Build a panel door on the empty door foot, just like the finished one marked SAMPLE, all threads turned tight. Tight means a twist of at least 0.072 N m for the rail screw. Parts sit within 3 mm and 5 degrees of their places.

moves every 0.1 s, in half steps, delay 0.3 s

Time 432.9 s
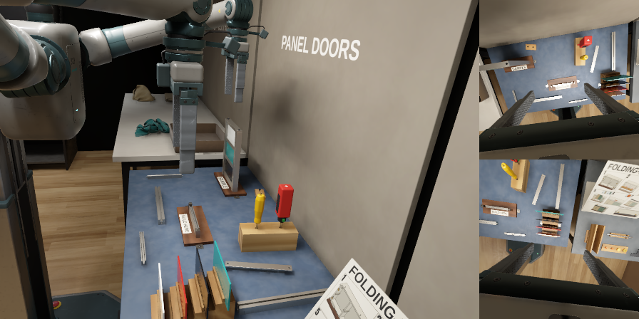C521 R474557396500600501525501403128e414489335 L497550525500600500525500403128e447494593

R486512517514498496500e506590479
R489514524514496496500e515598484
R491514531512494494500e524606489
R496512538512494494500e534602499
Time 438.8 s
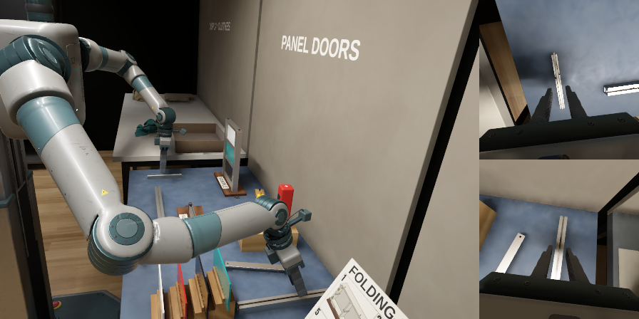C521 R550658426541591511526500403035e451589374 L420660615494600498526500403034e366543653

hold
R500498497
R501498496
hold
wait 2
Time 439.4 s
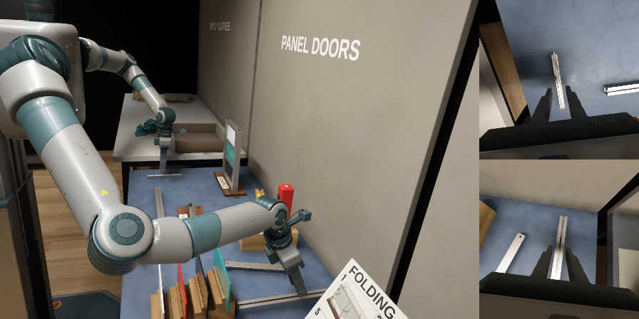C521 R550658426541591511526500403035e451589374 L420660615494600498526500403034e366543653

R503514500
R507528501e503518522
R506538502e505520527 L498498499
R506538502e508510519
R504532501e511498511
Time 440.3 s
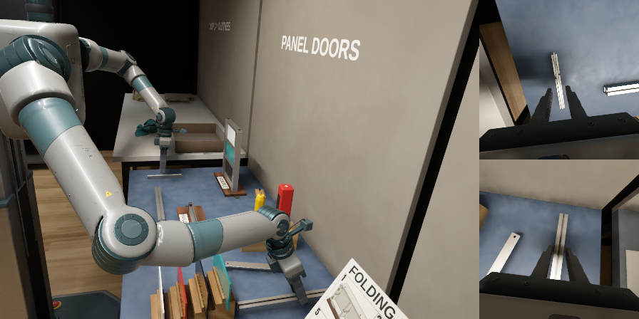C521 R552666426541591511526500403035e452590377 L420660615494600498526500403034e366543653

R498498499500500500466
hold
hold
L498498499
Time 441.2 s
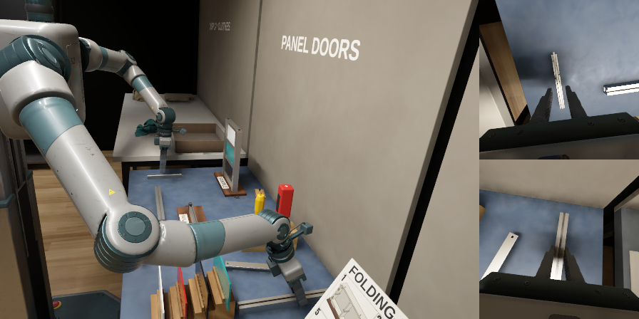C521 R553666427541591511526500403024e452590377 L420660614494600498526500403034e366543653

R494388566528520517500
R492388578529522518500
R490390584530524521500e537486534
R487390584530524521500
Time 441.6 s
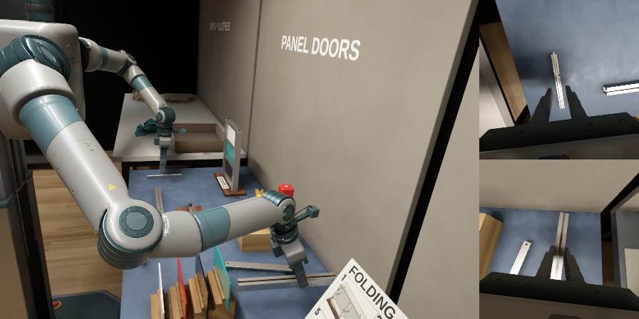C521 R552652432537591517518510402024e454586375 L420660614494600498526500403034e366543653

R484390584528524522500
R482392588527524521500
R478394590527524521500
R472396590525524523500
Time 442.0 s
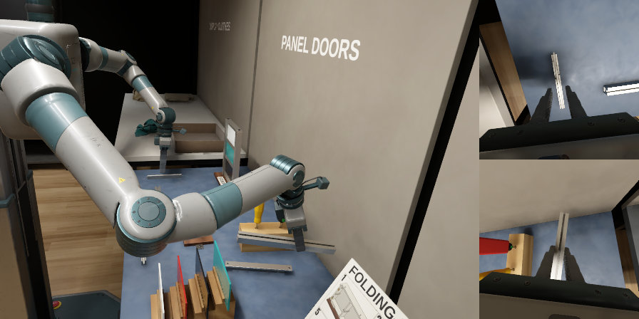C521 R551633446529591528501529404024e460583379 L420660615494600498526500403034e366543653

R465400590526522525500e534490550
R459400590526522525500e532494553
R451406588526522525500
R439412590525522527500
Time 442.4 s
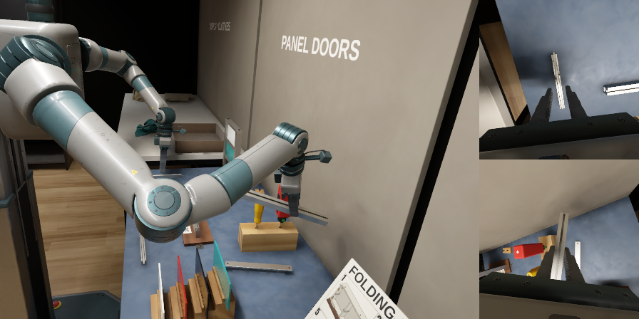C521 R546612464521589540479544412024e468579388 L420660614494600498526500403034e366543653

R424422587523522529500
R410436585525520530500
R398454580524520531500e491536534
R391472577525520533500e481548534
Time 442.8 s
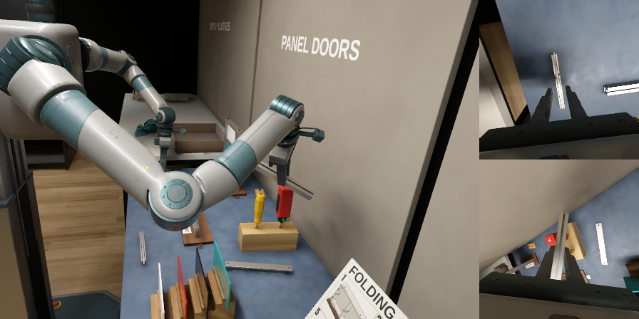C521 R536597481513585550460551424024e472579396 L420660615494600498526500403034e366543653

R385490575524520534500e470558532
R382508572521518535500e461566527
R383522571521518535500
R387534572522516537500
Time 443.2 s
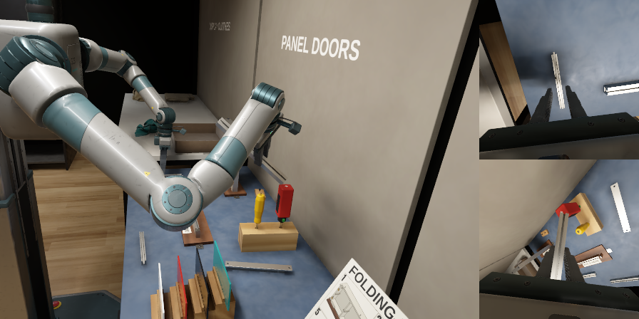C521 R517591495504579561441551438024e469586401 L420660615494600498526500403034e366543653

R392542573522516537500
R396548574520514539500e429582538
R402554573520514539500
R405558575520514539500
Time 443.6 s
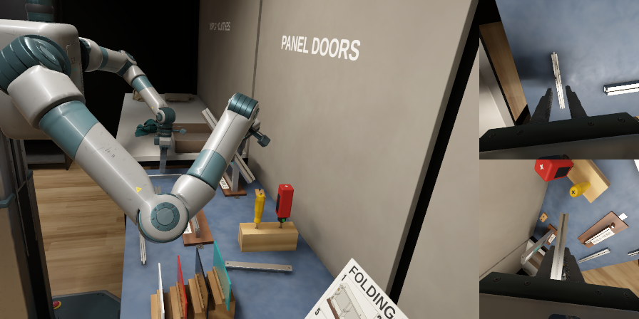C521 R500596506496572569426544450024e462596404 L419660615494600498526500403034e366543653

R409564573519514538500
R412568573517514539500
R416572571516512541500e403566546
R421576568515512540500e403560546
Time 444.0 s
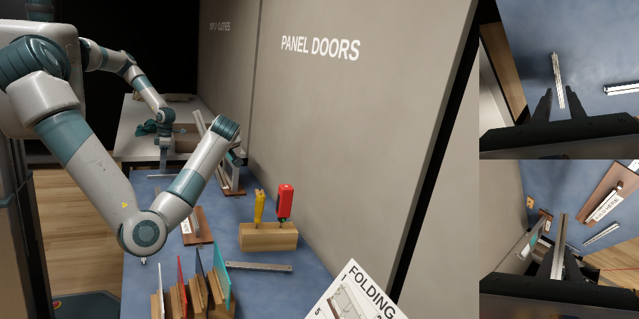C521 R480607522486560579412528463024e445613413 L419660615494600498526500403034e366543653

R434578558513510536500e408550539
R447576545511508531500
R469562526508506522500
R484546510
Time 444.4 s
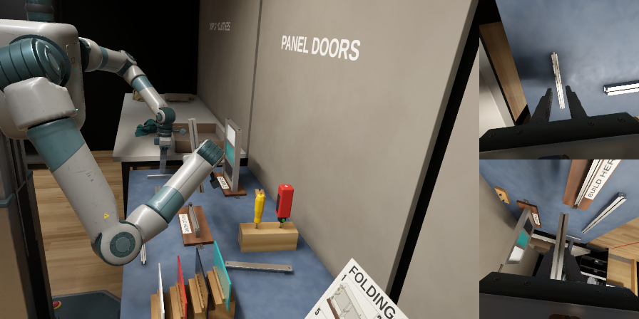C521 R466621534479548585405508471024e428624420 L419660615494600498526500403034e366543653

R497524500
hold
hold
hold
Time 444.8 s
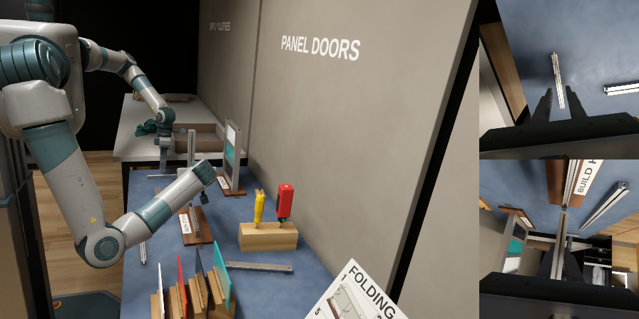C521 R462630538476543587403500474024e421627422 L420660615494600498526500403034e366543653

R499504494
R502510491
R503516492
R502516494
R500514497
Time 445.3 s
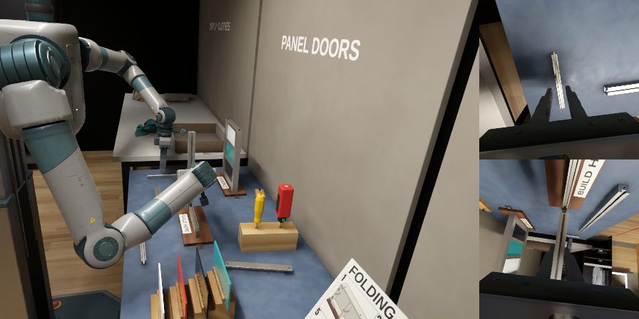C521 R463632537477543587403500474024e420627421 L420660615494600498526500403034e366543653

R497514498
hold
hold
hold
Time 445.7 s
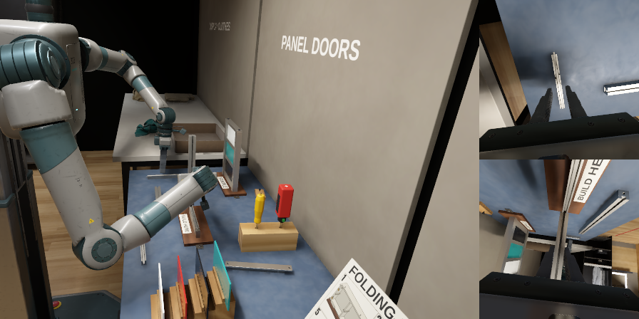C521 R463634537476542587403500474024e420628421 L420660615494600498526500403034e366543653

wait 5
R500512497500498500500
R500526497
R500534497
R500530497501500498510
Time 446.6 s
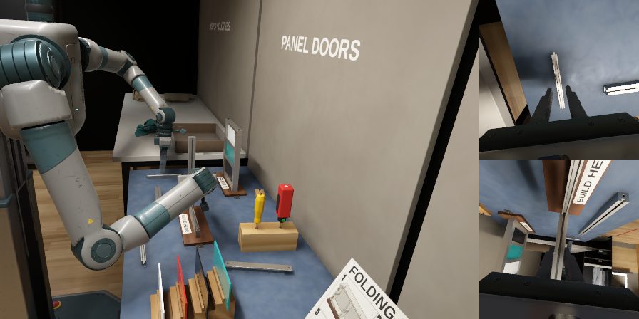C521 R463635537477543587403500474024e419628421 L420660615494600498526500403034e366543653

R500518497
hold
hold
R499496494
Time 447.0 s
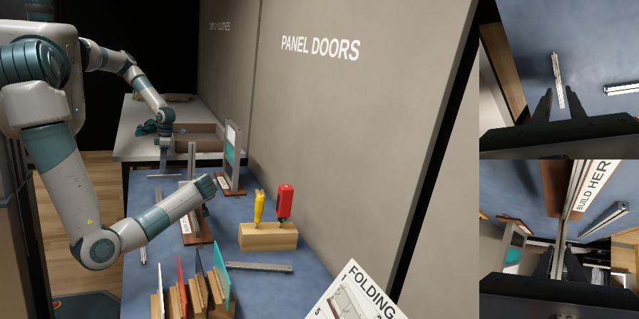C521 R463641537476542587404501473034e418628421 L420660615494600498526500403034e366543653

R504488475e502498491
R510476455500500500510e504496475
R514470440
R511470437
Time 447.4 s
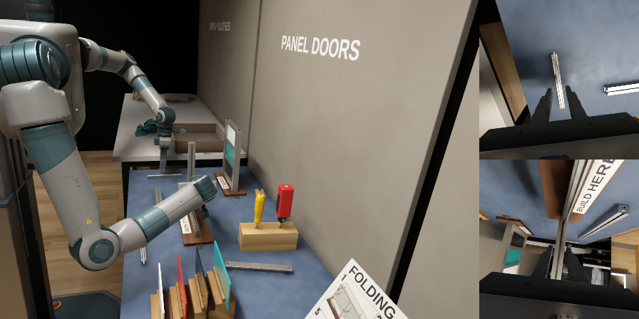C521 R463641536476542587404501473034e418628420 L420660615494600498526500403034e366543653

R495486448
R473506466500500500500
R440532483497498500500
R413548495e428516484
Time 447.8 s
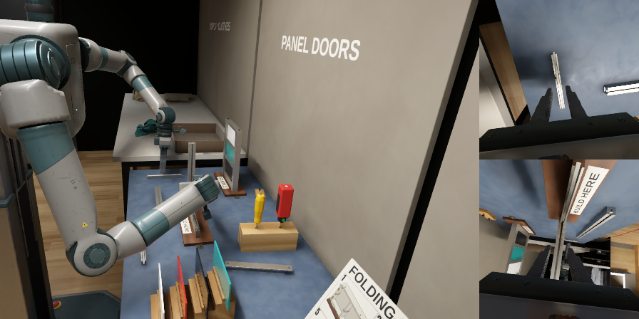C521 R465637527476542587404501473044e419627415 L420660615494600498526500403034e366543653

R394554503496498499500e413518488
R387554508496500499500e407516493
R395552514496500499500e416512497
R411552519496500499500
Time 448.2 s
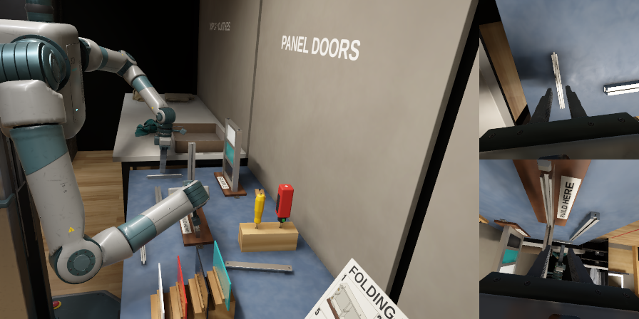C521 R452644524475544586404500473044e407629409 L419660615494600498526500403034e366543653

R443544521
R469534516
R491520508
hold
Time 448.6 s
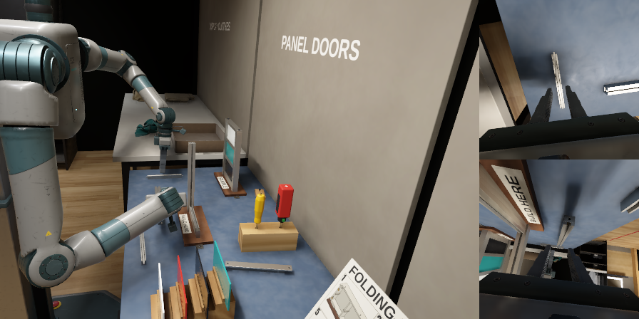C521 R436653527476546585404500473044e394631409 L419660615494600498526500403034e366543653

hold
R498498499
hold
hold
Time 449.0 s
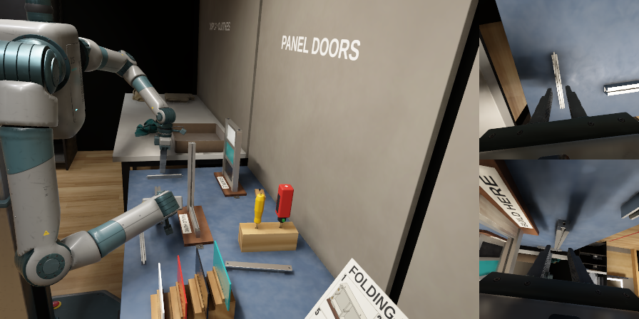C521 R435656529476547585404500473044e393631410 L420660615494600498526500403034e366543653

hold
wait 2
R498514506500502500500
R499530514
R497538520
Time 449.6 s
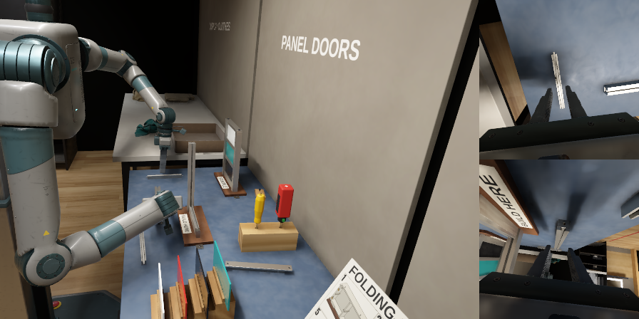C521 R435656529476547585404500473044e393631410 L420660615494600498526500403034e366543653

R495538519
R493532515
R494526513
hold
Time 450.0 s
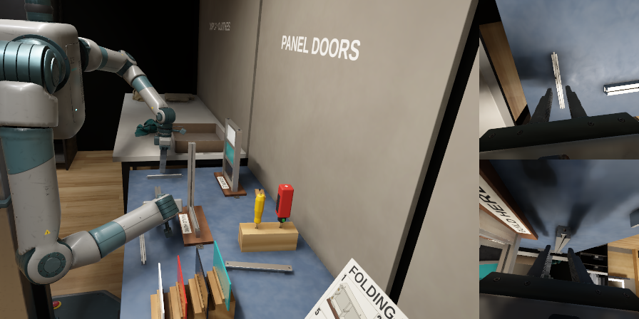C521 R435662532476547585404500473044e392632412 L419660615494600498526500403034e366543653

R498506503
hold
R498498499500500500460
R498498499500500500460
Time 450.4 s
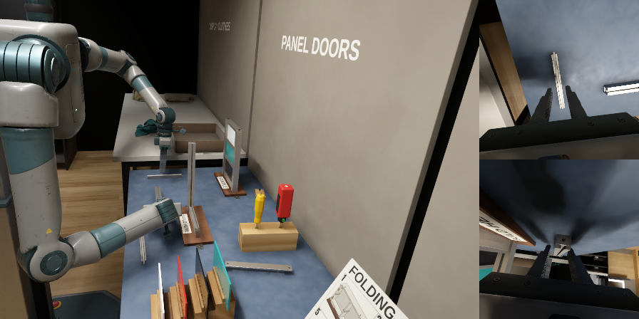C521 R434666534476547585404500473044e392632414 L419660615494600498526500403034e366543653

R500498497500500500465
R500498497
R500494497
R500474497496500499500e499502504
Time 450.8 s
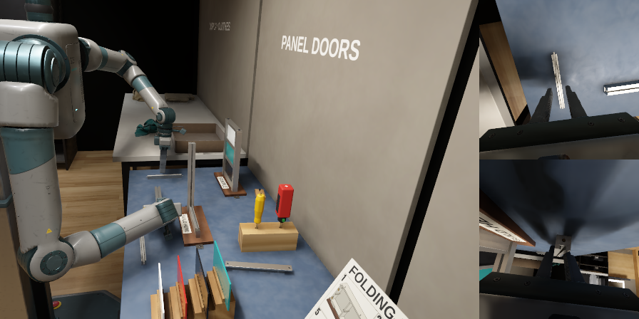C521 R434666534476547585404500473024e392632414 L419660615494600498526500403034e366543653

R500452497490500497500
R502432494479500494500
R509422489469500491500
R514418483462500490500
R519418479460500489500e580494548
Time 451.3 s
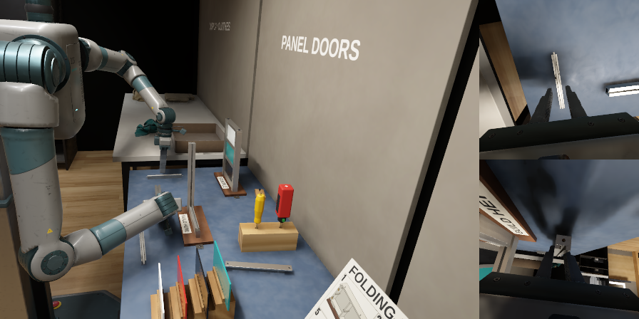C521 R434661534477551583404500473024e392632415 L420660615494600498526500403034e366543653

R521420476457500489500
R525418474457500489500e616478556
R527418473457500489500e648460548
R529420469459500488500e669440541
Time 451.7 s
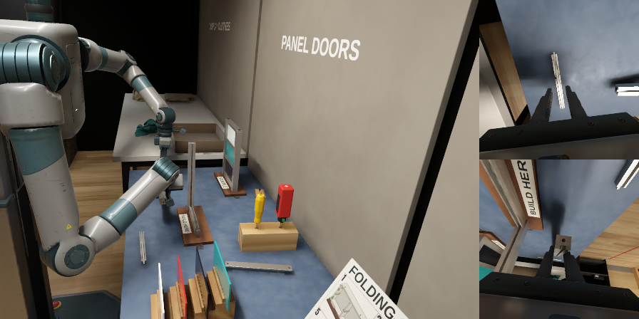C521 R437647531482570568404500474024e402632419 L420660615494600498526500403034e366543653

R532420466457498489500e675424543
R532420466457498489500e670408550
R530422468459498491500e666390544
R529428469462500490500e668368533
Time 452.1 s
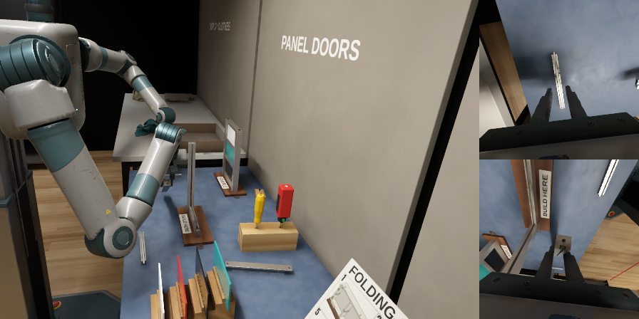C521 R442633526488587547403501474024e425626428 L420660615494600498526500403034e366543653

R530430468462500490500e667344524
R533428465461500492500e654328524
R535422462461500492500e633314531
R536418457459500491500e611312534
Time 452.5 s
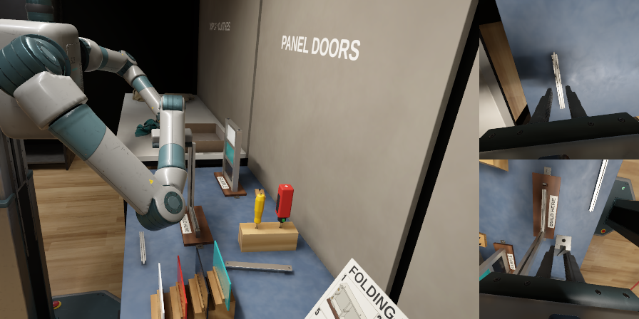C521 R448620521495597524403501474024e455608436 L420660615494600498526500403034e366543653

R537416456457500489500e590310535
R539414454456500491500e570312534
R540418450456500491500e552320528
R543426442457500489500e535336520
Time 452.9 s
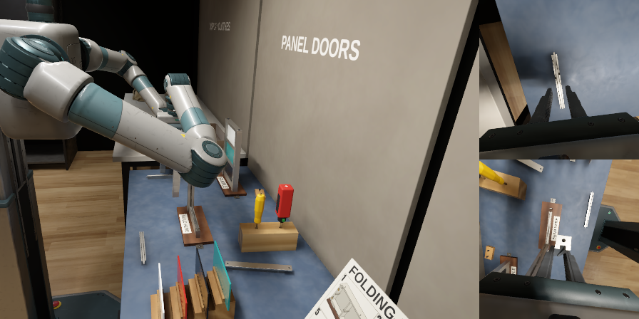C521 R455605514502600496404501474024e483569443 L420660615494600498526500403034e366543653

R548444436459500491500e521352512
R554464431459500491500e512376504
R556494432466502491500e508400496
R552524444478500493500e504426485
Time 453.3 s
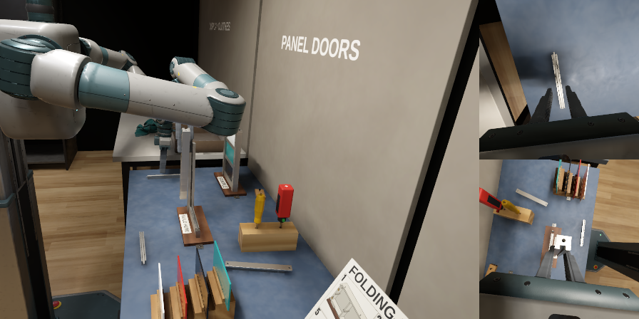C521 R462594506508596473404501473024e490545447 L420660615494600498526500403034e366543653

R541552458e501448486
R527574473e499464494
R512576484500500500500e497474510
R505560494e496474518
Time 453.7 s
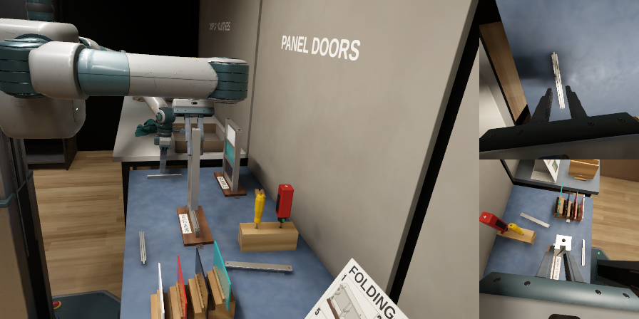C521 R472594495512589455404500474024e492526446 L420660615494600498526500403034e366542653

R500538497e496478518
R498518499
hold
hold
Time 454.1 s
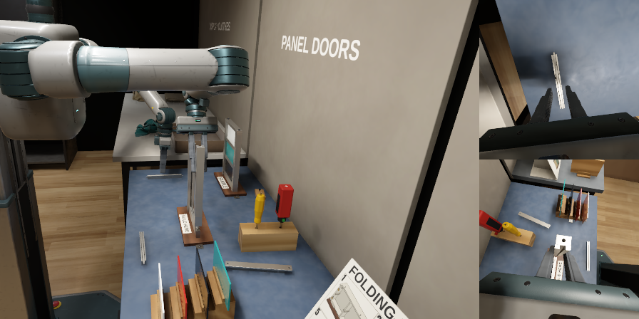C521 R474606493512588454404500474024e491520447 L420660615494600498526500403034e366543653

hold
hold
R501502498
R501506498
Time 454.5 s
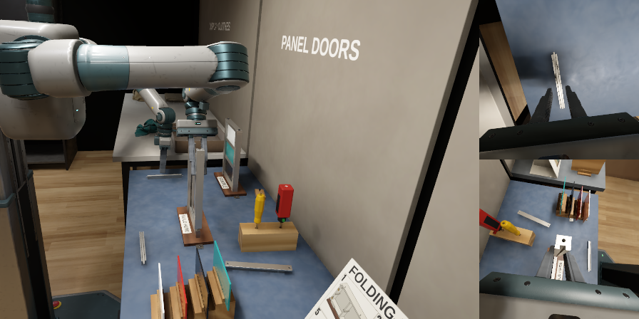C521 R474608493512588455404500474024e491518448 L420660615494600498526500403034e366543653

R501510498500502500500
R500512497
R498514499
R498514499
hold
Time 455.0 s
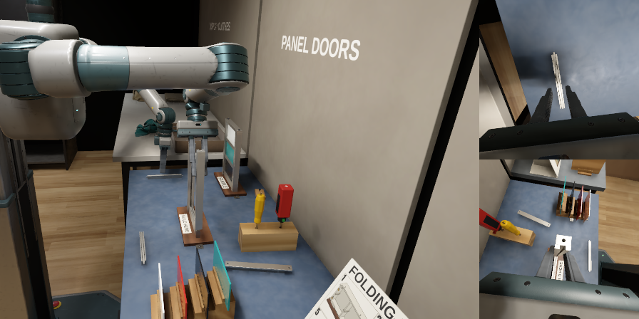C521 R475609493512588455403500474024e491519448 L420660615494600498526500403034e366543653

hold
hold
R497514498
R497528498501498498500
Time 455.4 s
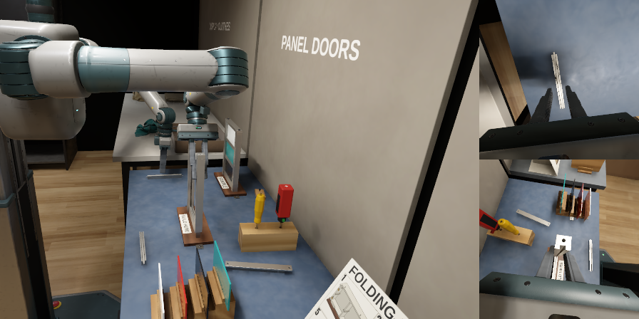C521 R475612493512588455403500474024e491521449 L420660615494600498526500403034e366543653

R497536498
R498530496500498500521
R498518496500500500500
hold
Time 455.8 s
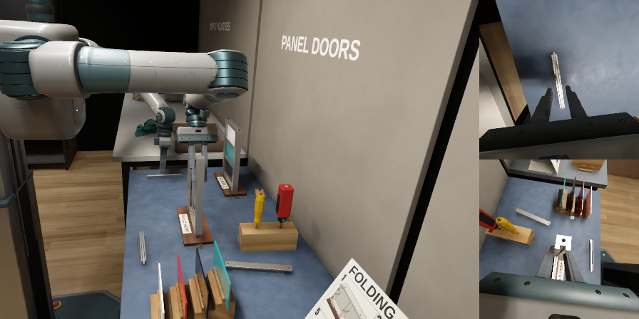C521 R475616493512588455404500474024e491524449 L419660615494600498526500403034e366543653

hold
R497496500
R495478509
R494454521500500500481
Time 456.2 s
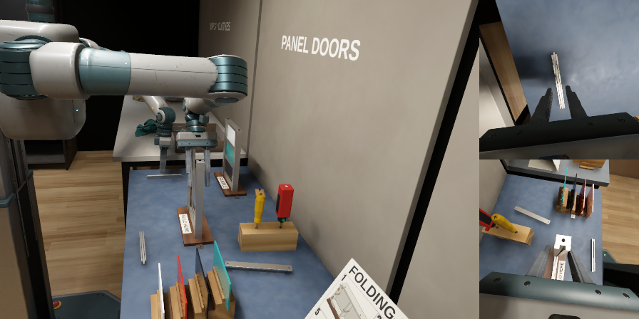C521 R475619493512588455404500474045e491526449 L420660615494600498526500403034e366543653

R491434531
R487422536
R488410531504500501500
R493402522509500502500
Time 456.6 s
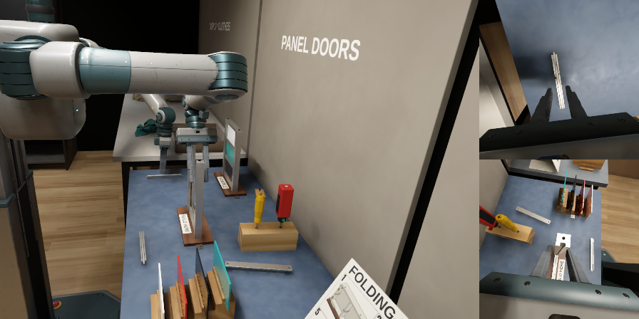C521 R474612496512588455404500474026e491522452 L420660615494600498526500403034e366543653

R499408494510500503500
R506422467509500502500
R514444430507500501500e503456416
R521464405506500499500
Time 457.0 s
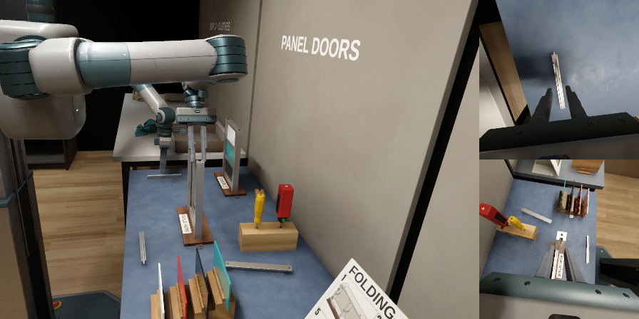C521 R473598501512590458404500474026e490514453 L419660615494600498526500403034e366543653

R522488388506500499500
R521508379506500499500
R516530380506500499500
R513546383508500499500
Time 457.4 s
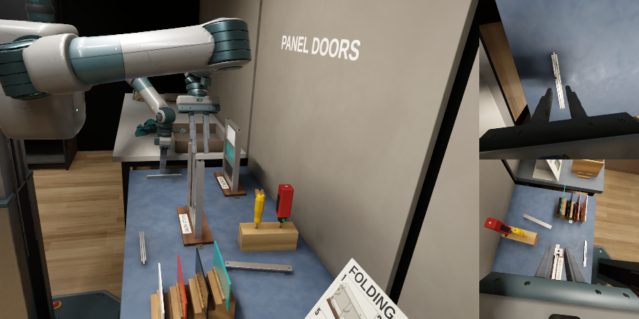C521 R476589487512592462404502473026e491506432 L420660615494600498526500403034e366543653

R508560389512500501500e480542364
R506568395515500504500e470546357
R504574398519500505500e457552354
R504576401522500507500
